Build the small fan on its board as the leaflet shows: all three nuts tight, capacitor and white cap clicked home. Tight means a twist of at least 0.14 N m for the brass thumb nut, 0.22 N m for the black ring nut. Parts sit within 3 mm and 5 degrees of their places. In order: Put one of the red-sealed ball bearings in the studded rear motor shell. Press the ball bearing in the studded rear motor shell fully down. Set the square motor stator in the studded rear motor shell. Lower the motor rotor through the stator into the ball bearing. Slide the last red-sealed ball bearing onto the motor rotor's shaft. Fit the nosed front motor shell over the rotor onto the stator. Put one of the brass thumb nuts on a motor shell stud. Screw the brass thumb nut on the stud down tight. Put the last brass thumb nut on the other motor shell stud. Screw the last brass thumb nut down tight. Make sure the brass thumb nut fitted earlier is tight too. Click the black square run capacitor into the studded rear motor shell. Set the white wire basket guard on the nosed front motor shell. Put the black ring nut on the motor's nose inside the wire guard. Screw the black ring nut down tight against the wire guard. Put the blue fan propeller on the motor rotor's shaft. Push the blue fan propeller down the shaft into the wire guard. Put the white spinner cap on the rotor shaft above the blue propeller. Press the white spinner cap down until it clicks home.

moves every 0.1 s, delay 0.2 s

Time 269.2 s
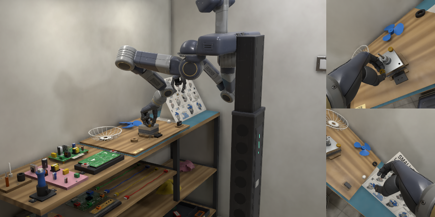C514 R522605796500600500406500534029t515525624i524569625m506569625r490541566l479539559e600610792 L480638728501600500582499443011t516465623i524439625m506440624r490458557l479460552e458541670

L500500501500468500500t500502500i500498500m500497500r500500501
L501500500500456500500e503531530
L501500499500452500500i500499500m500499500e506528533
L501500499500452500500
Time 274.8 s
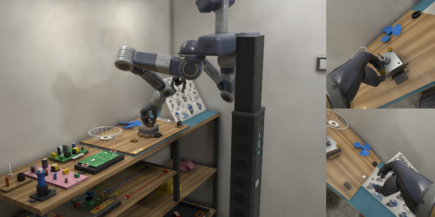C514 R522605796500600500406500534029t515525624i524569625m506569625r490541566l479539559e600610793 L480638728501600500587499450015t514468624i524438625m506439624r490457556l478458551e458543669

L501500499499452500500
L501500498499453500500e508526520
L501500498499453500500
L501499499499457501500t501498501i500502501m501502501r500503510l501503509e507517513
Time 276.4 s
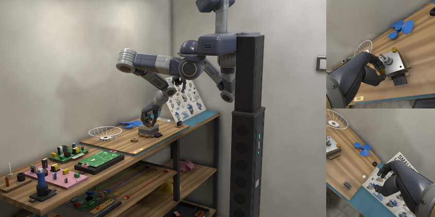C514 R522605796500600500406500534029t515525624i524569625m506569625r490541566l479539559e600610793 L480638728500600500590499457011t516466623i524439624m506440624r490460560l479460554e458543672

L501499501501478500500t500501500i500498500m500498500e499516513
L501500501501460500500l500500501e502526529
L501500500500453500500i500499500
L501500499499452500500i500501499e506531528
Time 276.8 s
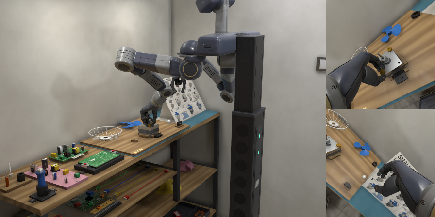C514 R522605796500600500406500534029t515525624i524569625m506569625r490541566l479539559e600610793 L480638729501600500590500457016t516468624i524438625m507437625r490460561l479460555e458547672

L501500499499452500500t501499499e508527526
L501500499500452500500i500501500
L501500498500452500500e508525515
L501500498499456500500t499503501i500500502m500499501r500500505l500501505e507514514
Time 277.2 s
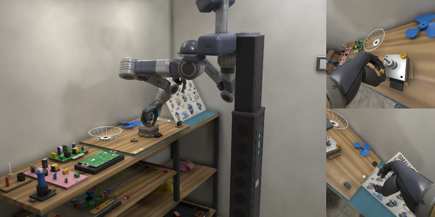C514 R522605796500600500406500534029t515525624i524569625m506569625r490541566l479539559e600610792 L480638729501600501596499528016t516468623i524438624m507437625r490460561l479460555e461560682

L501499499499475500500t499500501i499498501m500501500
L501499499500498500500t500491498i499503499m499505498r500500502l500500502
L500500498500522500500t501482494i498508497m499509496r500500497l501500497e497488497
L500500498500539500500t502481494i499509497m499509497r500500497l501499497
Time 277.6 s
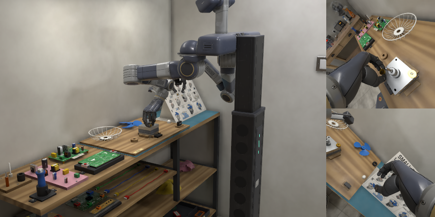C514 R522605796500600500406500534029t515525624i524569625m506569625r490541566l479539559e600610793 L480638729501600500571500570017t515469624i524437626m507437625r490460565l478461559e463563686

L500499498500546500500t501483494i499509497m500508497r500500497l501499497e493476487
L500499499501547500500t501483494r500500497l501499498
L499499499501547500500t500483494l500500498e492473476
L500499499501547500500m500508497r500500497l500500498
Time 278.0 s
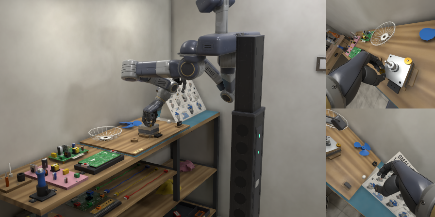C514 R522605796500600500406500534029t515525624i524569625m506569625r490541566l479539559e600610793 L480638729501600500596499528011t516465623i524439625m505440624r490460562l479460556e461556683

L500499500500547501500l500500498e494470469
L500499500500544500500t500487495i499506498m500506498e499470472
L500499500501525500500t500495498i500502499m500502499r500500501l500500501
L500499500501502500500t500501500i500499500m500499500
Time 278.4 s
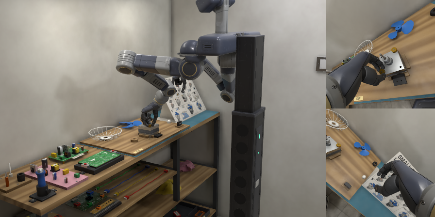C514 R522605796500600500406500534029t515525624i524569625m506569625r490541566l479539559e600610793 L480638728500600500590499457011t516465624i524440624m506440624r490460559l479460553e458544671

L500500500500478500500t500502500i500498500m500498500e500514515
L500500501500460500500i500498500m500498500e502524529
L501500500500453500500i500499500
L501499499500452500500e506531527
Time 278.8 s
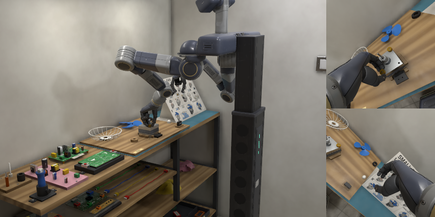C514 R522605796500600500406500534029t515525624i524569625m506569625r490541566l479539559e600610793 L480638728501600500590499457016t516469624i524438624m506438624r490460560l478460554e458546673

L501500498500452500500e508527525
L501500498499452500500
L501500499499453500500e508525516
L501500499499457500500t499502501i500501501m501502501r500500506l500501506e507514514
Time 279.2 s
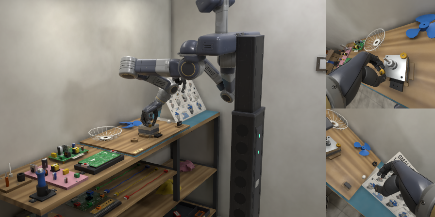C514 R522605796500600500406500534029t515525624i524569625m506569625r490541566l479539559e600610792 L480638729501600501596499529017t516469624i524437624m506437625r490460560l478460554e461558683

L501500499500475500500i500502501
L501499499500498500500t499499500i499499500m500499500
L501499499500522500500t501491498i499502499m500503498r499500500l501500500e497488497
L500500499501539500500t501484495i499506498m499506497r500500497l501500497
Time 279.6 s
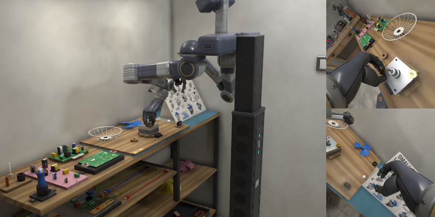C514 R522605796500600500406500534029t515525624i524569625m506569625r490541566l479539559e600610793 L480638729500600500571500571018t515470624i524438625m507438626r491460564l478461559e463562687

L500500499501546500500t502481493i499509497m499509496r500500497e494477488
L500499499500548500500r500500497l501500497
L500499499500547500500t501483494i498509497m500508497r500500497l501499497e493474478
L500499499501547500500e495471475
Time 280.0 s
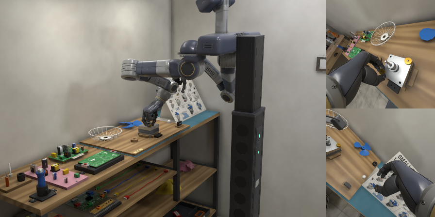C514 R522605796500600500406500534029t515525624i524569625m506569625r490541566l479539559e600610793 L480638729501600500598499519011t516465623i524439625m505439624r490460563l479461557e460553681

L500499499501547500500r500500497l500500498
L500499499501544500500t500484495i499507498m500506498l500500498
L500499499500527500500t500482494i499508498m500507497r500499497l500500498
Ll500499498
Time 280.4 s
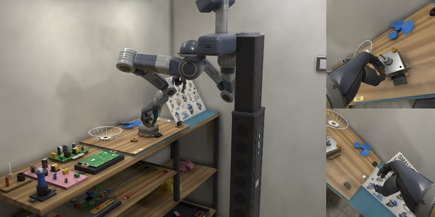C514 R522605796500600500406500534029t515525624i524569625m506569625r490541566l479539559e600610793 L480638728501600500590499457011t516466623i523439624m506440624r490460560l479460554e458543672

Lt500486495i499507497m500506497
Lt499487495r499499499l500499499
Lt499490497i499505499m500504499
L500499500501498500500t500496499i500501500m500501500r500499500
